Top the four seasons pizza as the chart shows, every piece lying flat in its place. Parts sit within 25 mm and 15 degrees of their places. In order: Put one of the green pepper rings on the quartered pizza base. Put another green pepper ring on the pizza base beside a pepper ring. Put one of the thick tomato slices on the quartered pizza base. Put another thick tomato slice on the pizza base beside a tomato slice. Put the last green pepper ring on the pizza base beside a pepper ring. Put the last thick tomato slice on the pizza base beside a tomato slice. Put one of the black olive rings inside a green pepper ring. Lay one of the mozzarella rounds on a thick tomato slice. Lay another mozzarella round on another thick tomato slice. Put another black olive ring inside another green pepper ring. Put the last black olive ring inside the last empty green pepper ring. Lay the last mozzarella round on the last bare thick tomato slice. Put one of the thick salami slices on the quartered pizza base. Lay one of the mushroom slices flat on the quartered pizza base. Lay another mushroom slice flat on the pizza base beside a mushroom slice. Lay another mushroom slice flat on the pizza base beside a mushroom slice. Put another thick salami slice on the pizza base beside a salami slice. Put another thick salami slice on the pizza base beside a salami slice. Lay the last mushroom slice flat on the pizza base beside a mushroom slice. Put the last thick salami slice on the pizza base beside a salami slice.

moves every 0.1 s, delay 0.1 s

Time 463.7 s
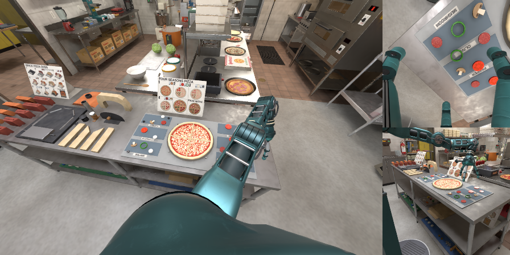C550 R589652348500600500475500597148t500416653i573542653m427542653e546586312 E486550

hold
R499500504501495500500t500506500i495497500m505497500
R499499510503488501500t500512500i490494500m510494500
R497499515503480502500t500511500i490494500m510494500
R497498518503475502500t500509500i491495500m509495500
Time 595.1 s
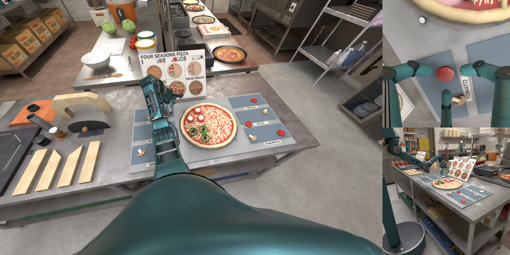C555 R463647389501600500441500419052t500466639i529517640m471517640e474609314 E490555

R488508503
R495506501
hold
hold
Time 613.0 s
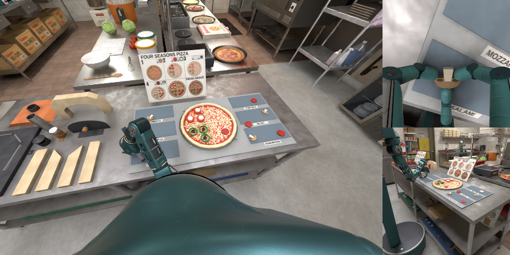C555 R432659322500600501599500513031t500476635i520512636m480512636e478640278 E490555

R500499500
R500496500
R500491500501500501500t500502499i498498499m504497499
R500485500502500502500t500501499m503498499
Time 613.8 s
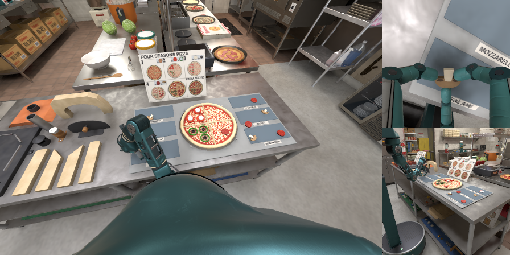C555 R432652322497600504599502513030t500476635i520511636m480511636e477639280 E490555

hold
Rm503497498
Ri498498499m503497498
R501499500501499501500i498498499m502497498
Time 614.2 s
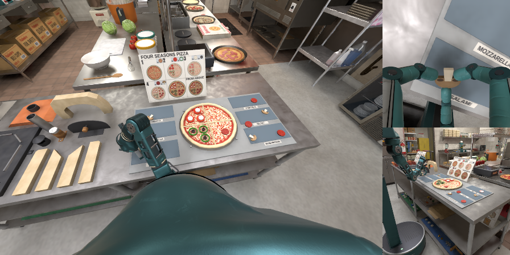C555 R432651322497600504599503513030t500476636i520511636m480511636e477639280 E490555

R505494502505497504500i498498499m502497499
R511489505510495507500i499498499m502497499
R522486510516491509500i499498499m502497499
R530485515521487509500i499498499m502497498
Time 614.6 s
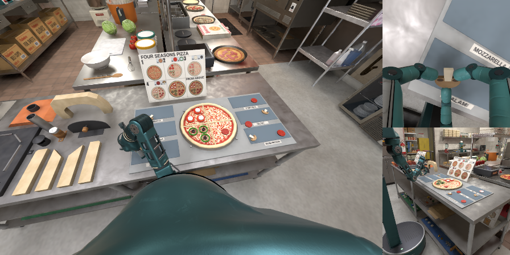C555 R434649322493599509599506516029t500476636i519511636m480511636e479640279 E490555

R533487517526485507500i499498499m502497498
R532491517529485505500t500502499i498498499m503497498
R530495515530487502500i498498498m503496498
R529497515531488499500i497497498m504496498
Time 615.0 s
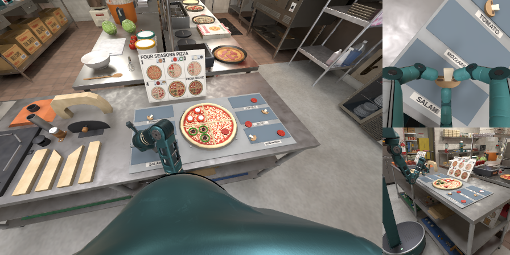C555 R447643330475588541592507540029t500476636i519511636m481511636e489644272 E490555

R528497515530488494500i497497498m504496498
R530497517529488488500i498497499m503496498
R531498518526489483500i498497499m503496498
R531499519524489479500i498497498m503496498
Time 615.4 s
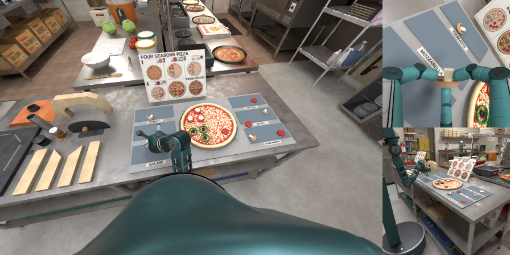C555 R457641337470568567584486552029t500476636i519511635m481511636e496647261 E490555

R530499518522490476500t500503498i498497498m503496498
R530499518521492474500i498497498m503496498
R529499518519493472500i498498499m503496498
R529500517516494471500i498498499m503496498
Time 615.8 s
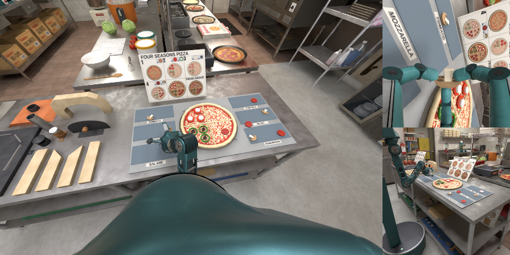C555 R472640346478548585561439550028t500477635i519511635m481511636e497648258 E490555

R529500518513495469500t500502499i498498499m503496498
R529500518510495468500i498498499m503496498
R528499518507495467500i498498499m503496498
R529499519504496467500i498498499m503495498
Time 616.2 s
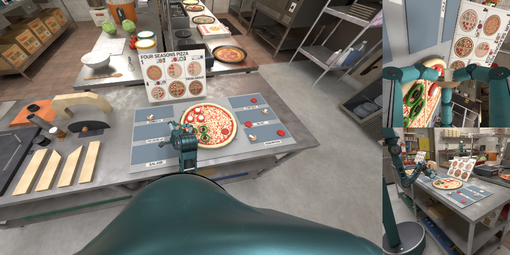C555 R483640352487538591529413541028t500477635i519511635m481511636e497648259 E490555

R529500519501495466500i498498499m503495498
R530500519497495466500i498498499m503495498
R530500519494494468500i499498498m503495498
R530500520491493469500i499497498m503495498
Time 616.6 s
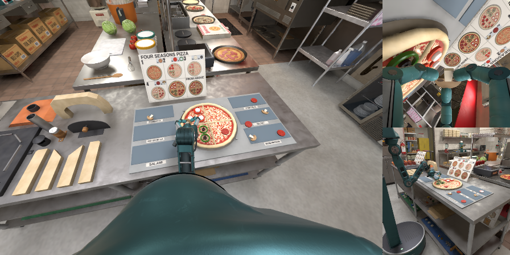C555 R496640360497538592482409537028t500477635i519511636m481511636e497646266 E490555

R530501521488492469500i499497499m503495498
R530501521485491471500i499497499m503495498
R530501520481490475500i499497499m503495498
R529501520477489479500i499497499m503495498
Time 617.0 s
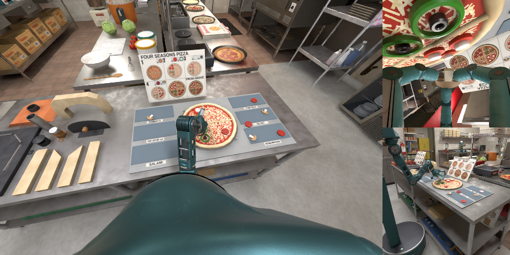C555 R511641369508553585437437545028t500477635i519511635m481511636e497643278 E490555

R528503519475488483500t500503499i499497499m503495498
R527504519473488486500i499497499m503495498
R525506518471487491500i499497499m503495498
R523507517469487495500i499497499m503495498
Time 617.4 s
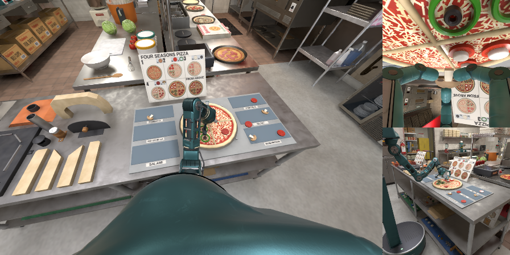C555 R522643375511574567418469548028t500477636i519511635m481511636e500633295 E490555

R521511515470487498500i499497499m503495498
R517515513471488500500i499497499m503495498
R512520509474489502500i499497499m503495498
R506523505479492504500i499497499m503495498
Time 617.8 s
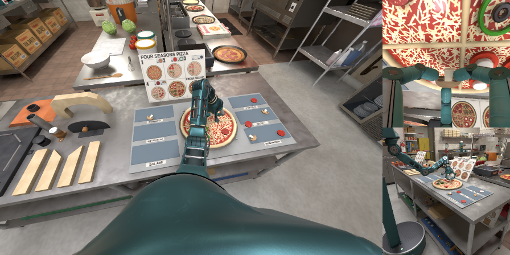C555 R532648382506596526407496538028t500477636i519511635m481511636e505617313 E490555

R502521502484495504500i499497499m503495498
R500515501490498502500t500502499i499498499m502496499
R499507500495500501500t500501500i500499500m501499500
Rt500499500i501500500m499500500
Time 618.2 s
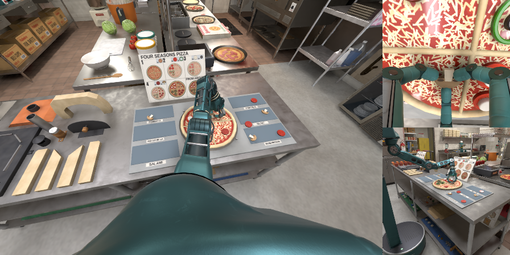C555 R534656383500600502405500530028t500477636i519511635m481511636e508602322 E490555

Ri501501500
Rt500498500i502501500m499501500
Rt500497500i503501500m498501500
Rt500494500i505503500m495503500
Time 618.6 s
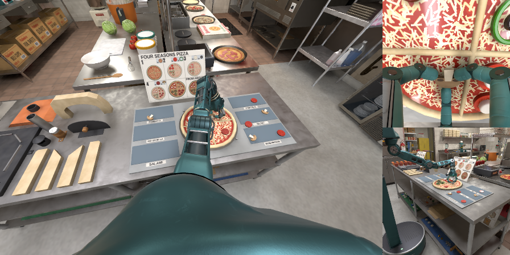C555 R533657383500600500405500531031t500476636i520512636m479512636e508601323 E490555

hold
Ri503502501
hold
hold
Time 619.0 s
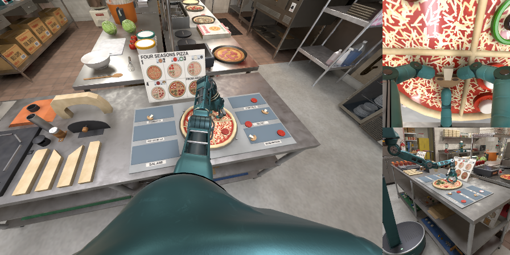C555 R533657383500600500405500531043t500470636i525515636m475515636e508601322 E490555

hold
R500494500505500499500
R499485499511501497500t500498500i502501500m498501500
R497477497518507497500t500496503i505503503m496502503
R494472496523514497500
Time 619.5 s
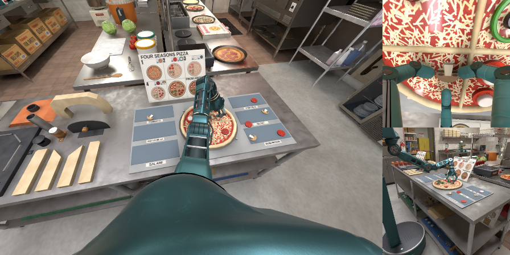C555 R533653383502599511405499532045t500469636i526515637m474515636e507607319 E490555

R492475497527516498500
R488481497529514499500
R483485497530513502500
R478487498530514506500
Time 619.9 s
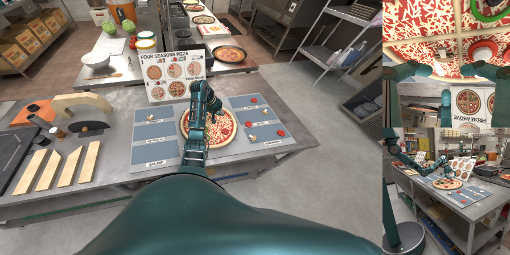C555 R529643382511587547414484548052t500466639i530517639m471517639e504621309 E490555

R474490498528514510500
R472492498526513514500
R471494499524513518500
R470495499521512522500
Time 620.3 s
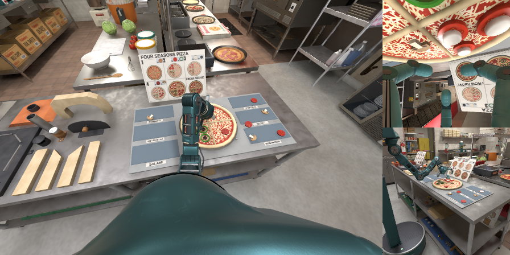C555 R518638382511564576429451551052t500466639i530517639m471517639e499632297 E490555

R469496499518511525500
R469496499515510527500
R469497500511509530500
R469498500508509531500
